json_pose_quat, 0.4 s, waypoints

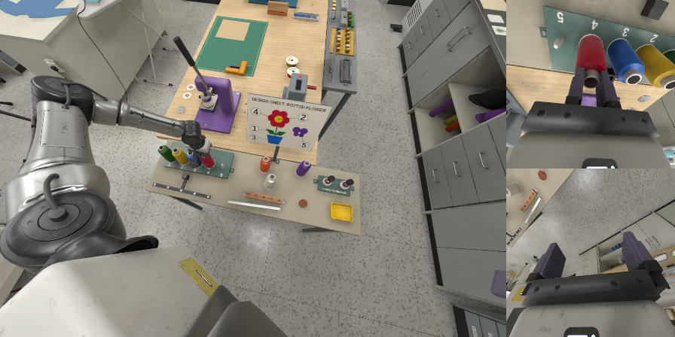R 384 -347 603, 0 0 -100, 0 -100 0, 94. L 334 448 165, -1 0 -100, -46 89 0, 23. Base. Head 39 69. Camera 203 35 894, 28 23 -93, 63 -77 0
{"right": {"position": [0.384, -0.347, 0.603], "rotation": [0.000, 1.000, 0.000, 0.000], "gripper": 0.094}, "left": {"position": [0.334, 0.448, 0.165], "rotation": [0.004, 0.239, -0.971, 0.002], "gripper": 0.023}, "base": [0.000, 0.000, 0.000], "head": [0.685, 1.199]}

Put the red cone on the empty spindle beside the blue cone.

{"left": {"position": [0.334, 0.449, 0.144], "rotation": [0.003, 0.239, -0.971, 0.001], "gripper": 0.019}}
